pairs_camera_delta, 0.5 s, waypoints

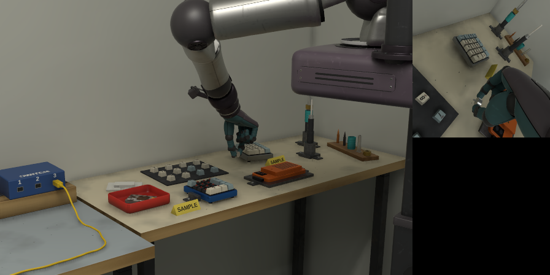R 86 40 1663, -1 97 24, 64 -18 75, 4, tips 15 33 124, 16 60 125, 6 44 67, -10 42 59, -22 41 53. Base. Camera 1311, 0 -97 -24

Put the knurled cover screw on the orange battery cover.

position x=+27 y=-3 z=-19 rotation rx=+0.4 ry=-35.6 rz=-9.1 grip=-4 thumb thumb_x=+0 thumb_y=+4 thumb_z=-1 index index_x=+1 index_y=-2 index_z=+0 middle middle_x=+0 middle_y=+0 middle_z=+0 ring ring_x=+0 ring_y=-1 ring_z=+1 little little_x=+1 little_y=-1 little_z=+1 | base forward=+0 left=+0 turn_left=+0.0
